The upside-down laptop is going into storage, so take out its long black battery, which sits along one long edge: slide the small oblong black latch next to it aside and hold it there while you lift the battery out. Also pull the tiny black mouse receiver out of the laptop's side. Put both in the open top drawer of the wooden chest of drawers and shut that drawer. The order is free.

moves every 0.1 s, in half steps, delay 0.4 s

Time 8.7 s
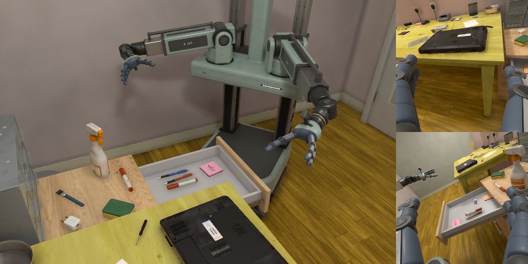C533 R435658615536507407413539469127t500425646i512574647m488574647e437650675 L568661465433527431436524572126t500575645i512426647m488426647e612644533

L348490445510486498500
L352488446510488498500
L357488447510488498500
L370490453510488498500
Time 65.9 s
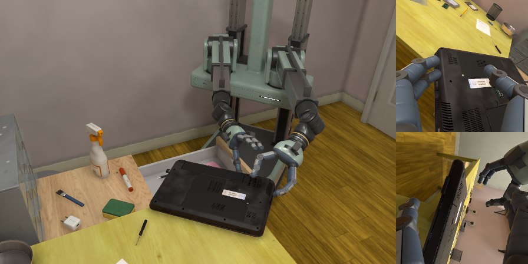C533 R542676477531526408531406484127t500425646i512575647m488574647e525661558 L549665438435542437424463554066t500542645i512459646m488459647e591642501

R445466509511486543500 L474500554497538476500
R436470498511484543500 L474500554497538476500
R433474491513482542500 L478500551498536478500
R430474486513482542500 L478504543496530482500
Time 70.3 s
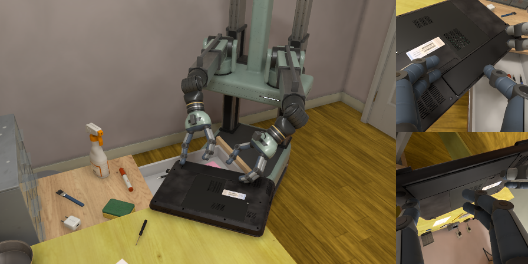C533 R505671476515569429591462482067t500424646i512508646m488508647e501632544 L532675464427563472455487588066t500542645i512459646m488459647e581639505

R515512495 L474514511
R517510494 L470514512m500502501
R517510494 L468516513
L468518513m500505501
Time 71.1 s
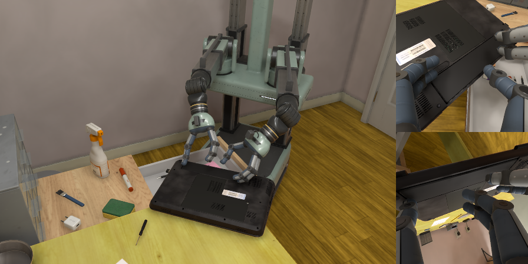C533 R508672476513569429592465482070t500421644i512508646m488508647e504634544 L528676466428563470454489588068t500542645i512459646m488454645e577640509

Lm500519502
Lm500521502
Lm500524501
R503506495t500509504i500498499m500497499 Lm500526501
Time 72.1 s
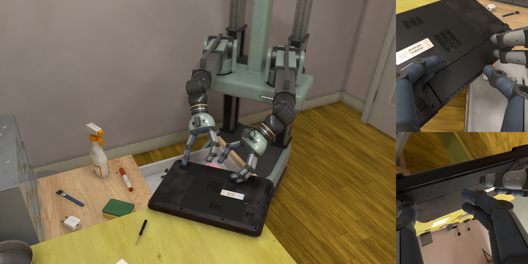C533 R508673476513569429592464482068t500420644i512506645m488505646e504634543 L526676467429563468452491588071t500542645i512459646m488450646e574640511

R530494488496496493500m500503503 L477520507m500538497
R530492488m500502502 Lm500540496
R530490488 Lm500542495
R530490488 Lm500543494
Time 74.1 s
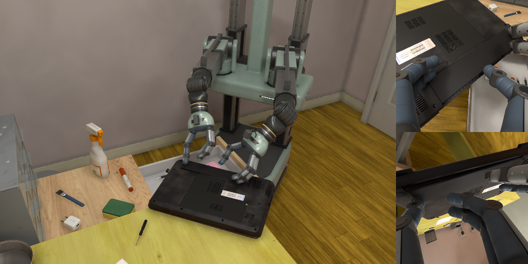C533 R506671476509570429591466478041t500431647i512489637m488488637e505632543 L527676466429563467452492588070t500542645i512459646m488452646e575640510

R517488493500496498500t500515505i500503501m500503501
R519488494t500516506 Lm500538491
R519488494t500517507i500502501m500502501 Lm500536492
R519486494 Lm500533493
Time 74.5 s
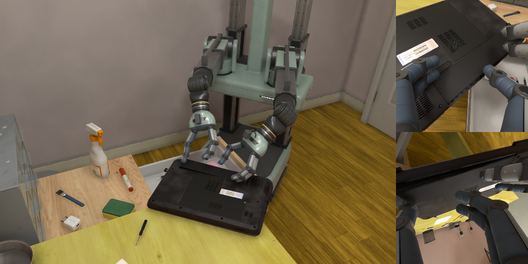C533 R507670476510570430592466479062t500420643i512499643m488498643e506631543 L526677466429563468453491588066t500542645i512459646m488459645e575640510

R517488494499496496500t500518508
R517490494i500501500m500501500 Lm500531494
Rt500516507i500503501m500503501 Lm500530495
R515498495499498496500 Lm500529495
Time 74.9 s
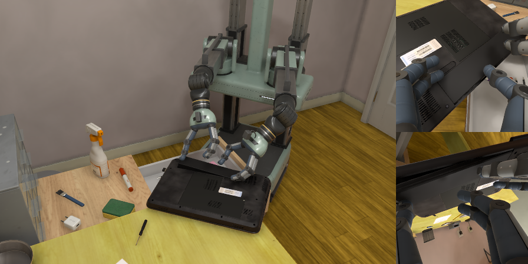C533 R508668475509571430592467479069t500416641i512501644m488501644e506629543 L526677466429563469453490588063t500542645i512459646m488465645e575641510

Ri500502501 Lm500528496
Lm500527496
Lm500526497
Lm500526497
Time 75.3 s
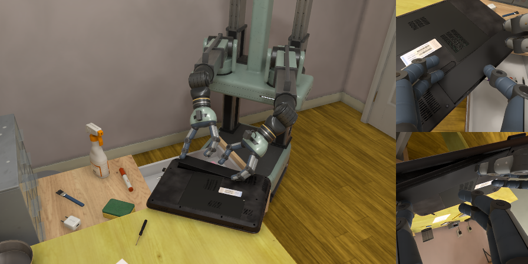C533 R508667475509571430592468479071t500415640i512503644m488502645e506628542 L526677467429563469453490588063t500542645i512459646m488465645e575640510

Lm500525497
Lm500524497
L480516510t500503500i500497500m500520499
L486510511507504505500m500519499
L492502510i500498500m500518499
L495490507507502505500i500499500m500517499
L497482507505504503500m500517499
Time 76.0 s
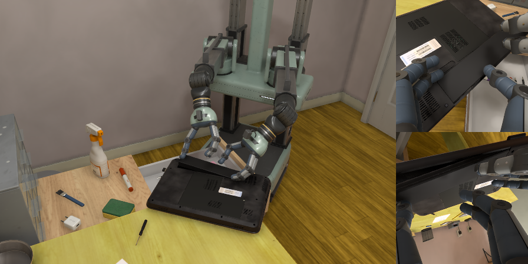C533 R508667475509571430592468479073t500414640i512504645m488504645e507628542 L526677467429563469453490588064t500542645i512459646m488464646e575640510

L495474507501510504500m500516498
R514496497 L491474506495518503500m500510498
L494482501486526503500m500487500
Rt500510501i500495499m500496499 L490490502482534502500m500481500
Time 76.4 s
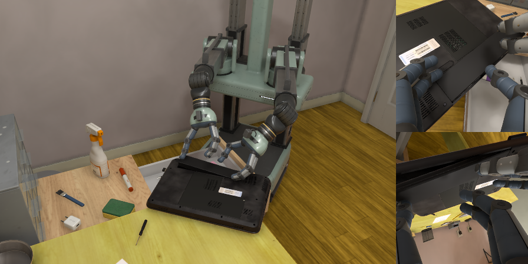C533 R508667475509571430592468479073t500415640i512504645m488504645e507628542 L526676468428563470453489588068t500545645i512457646m488462648e576640510

Rt500503499i500501502m500501502 L489496504478538502500
Rt500511498i500500502m500501502 L489500504478540502500m500490500
R500498500t500511498 L489500504478540502500
Rt500512499 L485500505478538502500m500498500
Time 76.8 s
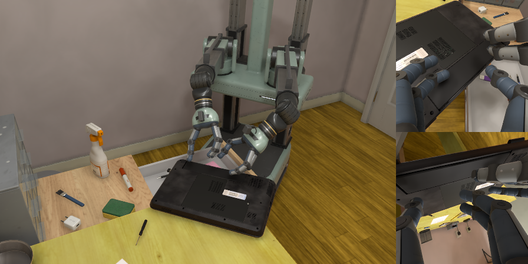C533 R510667475511571430592467480057t500430647i512504645m488504645e508628542 L525673468425561474460491591063t500545645i512457646m488473646e576638509

Rt500511500 L477502507482532502500
Rt500510500 L467508511486522501500
Rt500508500 L458512515492514502500
Rt500506500 L455516517
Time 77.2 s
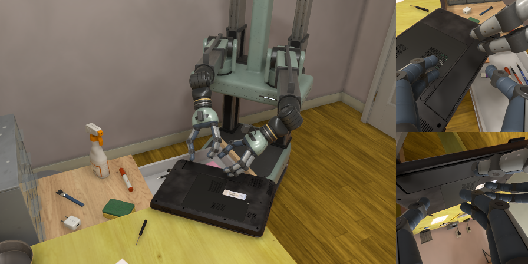C533 R510667475511571430592466480044t500443646i512504647m488504647e507628542 L523672469419557485484503599071t500545645i512457646m488457647e577639504

Rt500505500 L456518517
Rt500505500 L462518514
Rt500505500 L471516510
Rt500505500 L483512506
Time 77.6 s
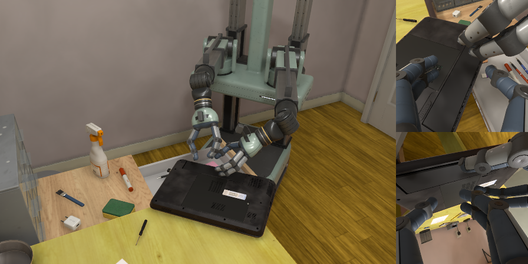C533 R510667474511571430592466480033t500454646i512504647m488504647e507628542 L518674471417556491496511599071t500545645i512457646m488456646e574641501

Rt500505500 L491508504
Rt500505500
Rt500505500
Rt500505500
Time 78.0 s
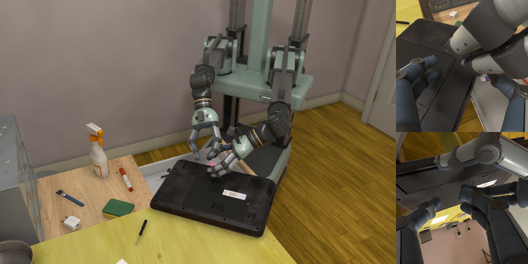C533 R510667474511571430592466480028t500460646i512504647m488504647e507628542 L512677473417556491497511599071t500545645i512457646m488456646e569644502

Rt500506500
Rt500506500
Rt500506500
Rt500506500
Rt500506500
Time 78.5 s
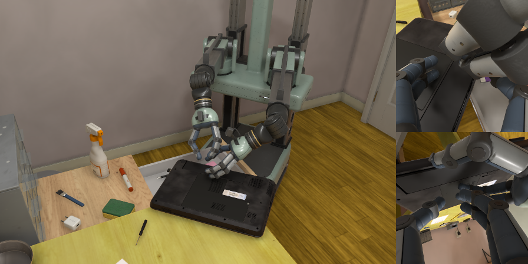C533 R510667474511571430592466480022t500466646i512504647m488504647e507628542 L511678473417555491497511599071t500545645i512457646m488456646e568645503

R498498502t500506500 L502494500t500496500i500503500m500503500
R497498505t500506500 L508486498t500488499i500509500m500509500
R493498505498500498500t500506500 L519480494502496500500t500494500i500505500m500505500
R491498508498502498500t500506500 L531474490506492499500t500501500i500500501m500500501
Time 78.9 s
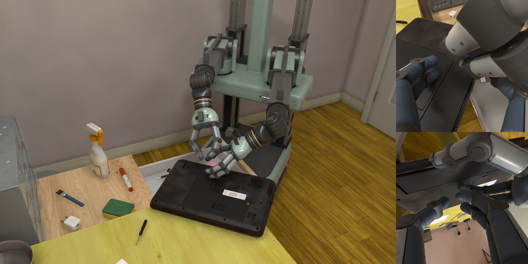C533 R510667474511571430592466480015t500473646i512504647m488504647e507628542 L511678473417556491497511599071t500545645i512457646m488456646e568645503

R491498508497502496500t500506500 L542474485510484498500i500497500m500497500
R491498508t500506500 L551478480516476497500
R491498508499502496500t500506500 L560480476520470498500
R489498508t500506500 L564482475522466498500
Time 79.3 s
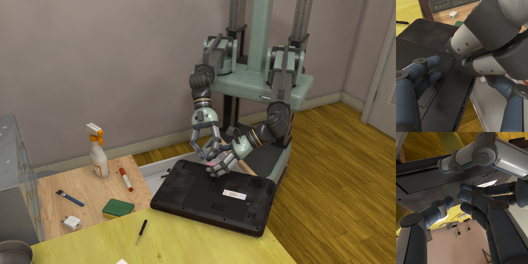C533 R509667475511570430592466480008t500480646i512504647m488504647e507628542 L512677473417556491496511599058t500537645i512462646m488462646e569644502

R489498508499502496500t500506500 L566482474522466498500
R491498508t500506500 L564484473522464498500
R493498505t500510495i500492496m500492496 L556486476520468498500
Rt500516491i500487493m500487493 L547490480516474499500
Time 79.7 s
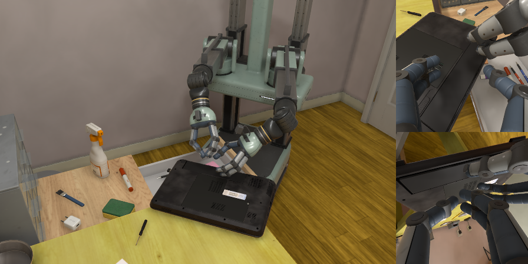C533 R508667476511569429591464480001t500486646i512504647m488504647e505629544 L519674470419557487487505599065t500542645i512460647m488459647e575640502

Rt500518489i500485492m500485492 L534494487512482498500
Rt500526482i500479487m500479487 L519498492
Rt500521487i500483491m500483491 L507500496504494499500
Rt500514492i500489494m500489494
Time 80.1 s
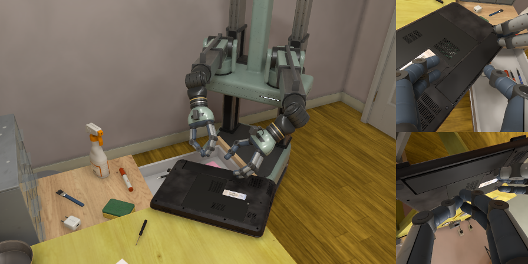C533 R507667477512569429590463479000t500493646i512504647m488504647e504629545 L529671465423560479468493595066t500542645i512459647m488459647e581636503

Rt500507496i500494497m500494497
Rt500500499i500499499m500499499 L500498502
Rt500497501i500503501m500503501
Rt500497500
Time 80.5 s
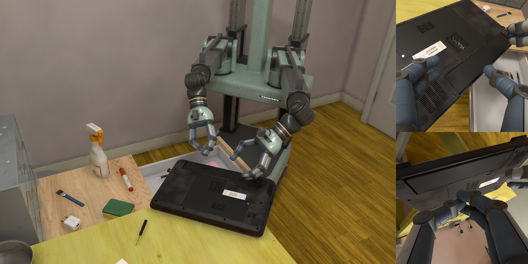C533 R506667477512569429590463479000t500498643i512500645m488500645e504629545 L535671463426562475459487590066t500542645i512459647m488459647e584635503

hold
Rt500499500
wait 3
Rt500495503i500506503m500506503
Rt500471508i500528507m500528507
Rt500443505i500556505m500556505
Rt500439499i500561499m500561499
Rt500460496
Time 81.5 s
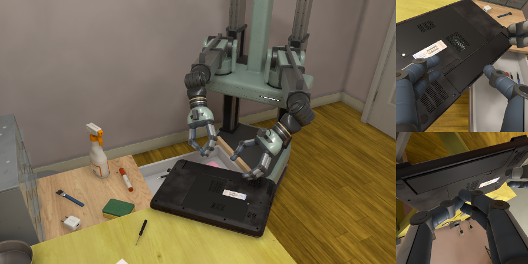C533 R506667477512569429590463479000t500494644i512503646m488503646e504629545 L535671463426562475458486590066t500542645i512459647m488459647e584635503

Rt500479494i500526493m500524494
Ri500511496m500511496
Rt500495498
hold
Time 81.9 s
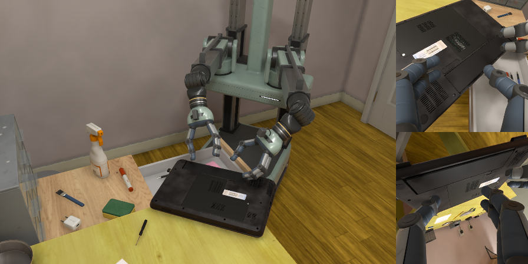C533 R506667477512569429590463479086t500446651i512549653m488549653e504629545 L535671463426562475458486590066t500542645i512459647m488459647e584635503

hold
Ri500495500m500494500
Ri500481505m500480505
Ri500470506m500470506
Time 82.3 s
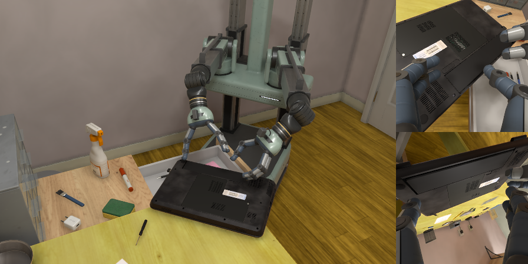C533 R506667477512569429590463479127t500426646i512573647m488573647e504629545 L535671463426562475458486590066t500542645i512459647m488459647e584635503

Ri500470504m500470504
Ri500470501m500470501
Ri500470498m500470498
Ri500471495m500471495
